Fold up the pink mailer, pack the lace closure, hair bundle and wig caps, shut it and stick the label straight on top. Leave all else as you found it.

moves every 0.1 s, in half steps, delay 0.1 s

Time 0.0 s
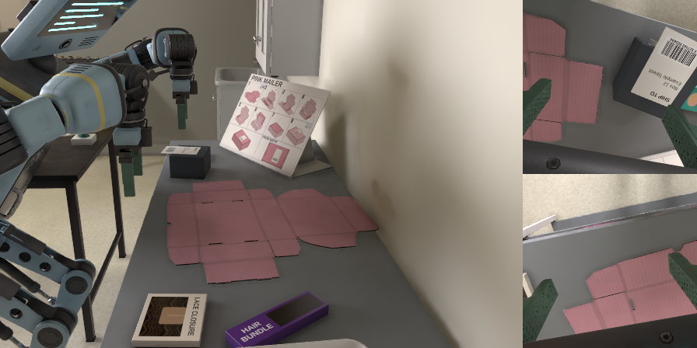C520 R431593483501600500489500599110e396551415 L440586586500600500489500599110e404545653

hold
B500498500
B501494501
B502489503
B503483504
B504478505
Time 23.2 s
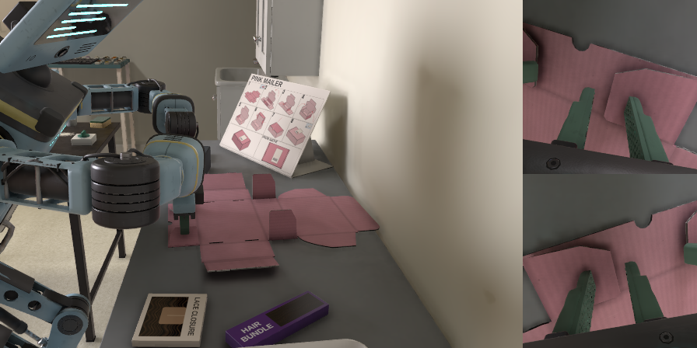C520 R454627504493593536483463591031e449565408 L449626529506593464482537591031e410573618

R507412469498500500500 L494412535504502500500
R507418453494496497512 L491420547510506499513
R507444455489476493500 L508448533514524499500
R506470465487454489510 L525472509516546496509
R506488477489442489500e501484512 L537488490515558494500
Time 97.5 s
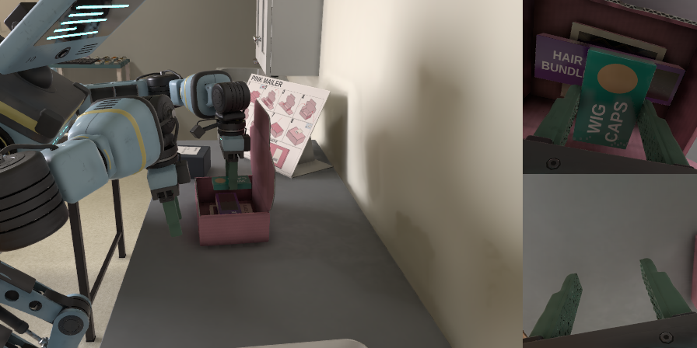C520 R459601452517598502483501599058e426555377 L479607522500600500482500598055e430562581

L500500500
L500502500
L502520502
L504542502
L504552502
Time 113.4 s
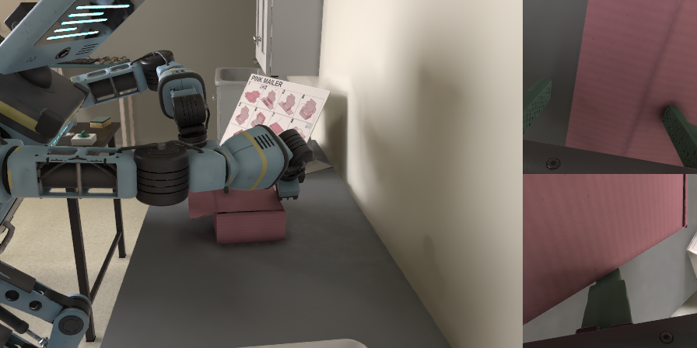C520 R511617529493576564483436575000e454573447 L461615519511599502598489517110e426549589

L504512500504500479500
L502514500505500473500e496484498
L504514500503500474500e496484498
L512508503502500484500
L523502506
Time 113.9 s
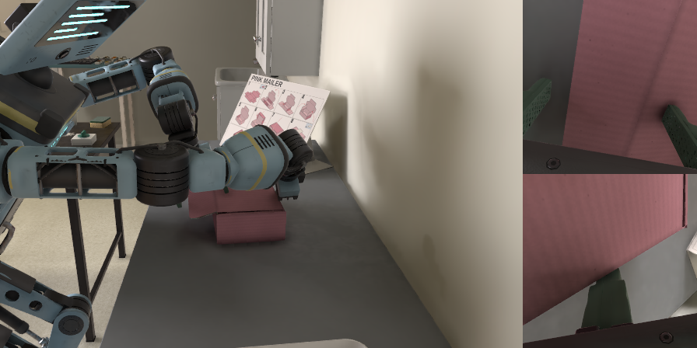C520 R511617529493576564483436575000e454573446 L462618519530595505594469516110e425546589

L529500505502500500500
L529498505
L527488505502500496500
L529476505501500490500
L533472507501498490500
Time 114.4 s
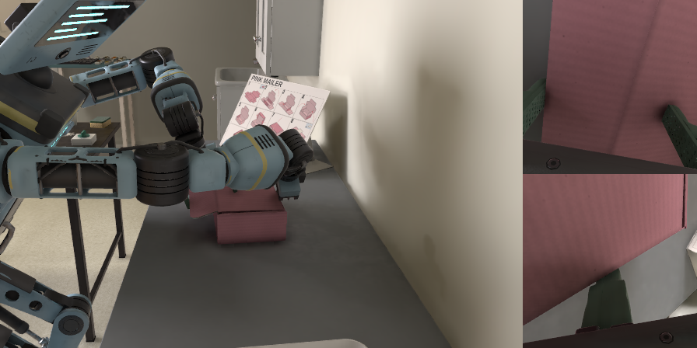C520 R512617529494576564483436575000e454573447 L468616520532594506593467515110e425546588

L537472508501498492500
L539472510
L539474510502498496497
L535476508
L533478507501500494479e497486494
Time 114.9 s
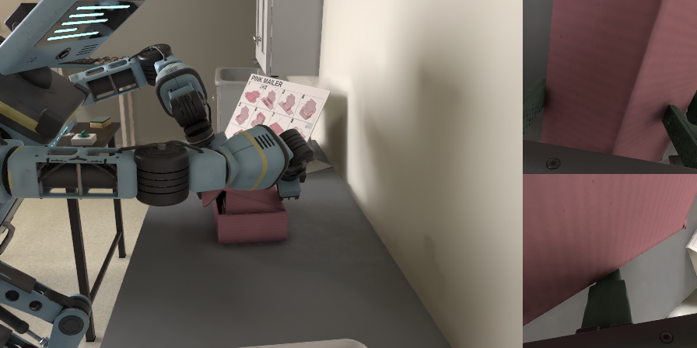C520 R512617529494576564483436575000e454573446 L476610522536593507592463516107e425544587

L535486508501500490500
L533498507503500488490
L523504506501500492496
hold
hold
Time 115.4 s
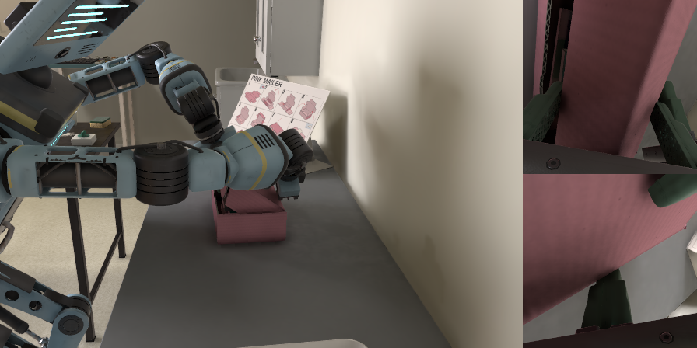C520 R511617529493576564483436575000e454573446 L483607523543590507589456515085e425543586

L502500502
hold
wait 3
L498506502499500508500
L494512501498500516500
L494514501498500520500
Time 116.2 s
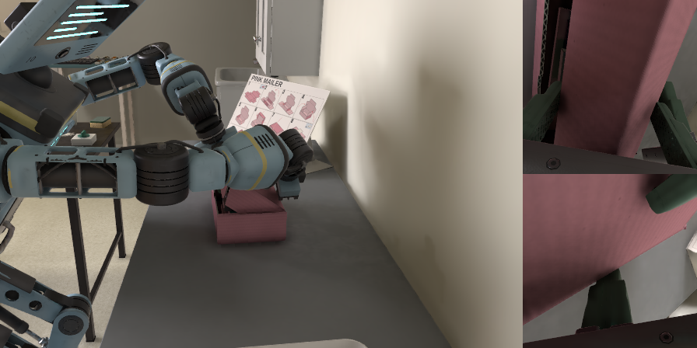C520 R511617529493576564483436575000e454573446 L483608523539592507590460515086e425544586

L492518499496500523497
L490526499495500527500
L484534500495498531504
L480540498494498537500
R500500500 L482542498494498539505
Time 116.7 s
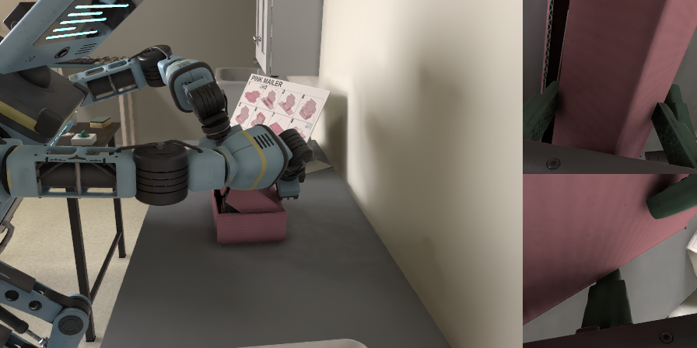C520 R511617529494576564483436575000e454573447 L482607523530595505594469516094e426546585

R513492491 L480546498492498541500
R528480479 L482548498493498543500
R530468463 L480552498493498547500
R521468453 L476558499491498551500
R519466448 L476566499490498555500
